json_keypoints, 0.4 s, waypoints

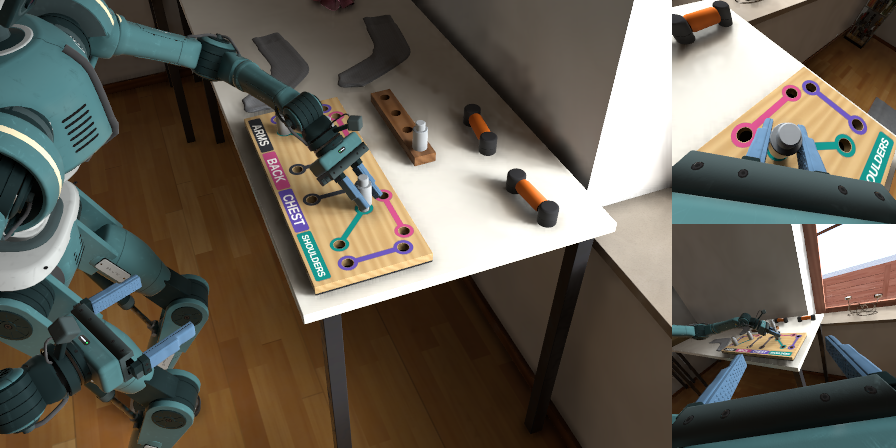R 285 -390 255, 71 70 -10, 69 -72 -5, 110. L 595 20 61, 55 -48 -68, -66 -75 0, 31. Base. Camera 542 -1016 983, -1 72 -69, 100 -4 -6
{"right": {"points": [199.4, -473.6, 266.5, 239.7, -343.5, 258.0, 330.0, -436.8, 252.0]}, "left": {"points": [528.4, 78.3, 142.4, 577.9, 1.2, 60.8, 611.5, 39.8, 60.7]}, "base": [0.0, 0.0, 0.000]}

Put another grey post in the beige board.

{"right": {"points": [199.3, -473.6, 266.5, 239.6, -343.4, 258.1, 330.0, -436.7, 252.1]}, "left": {"points": [528.2, 78.5, 127.5, 587.8, 13.2, 45.8, 601.0, 28.3, 45.8]}, "base": [-0.1, 0.1, 0.000]}
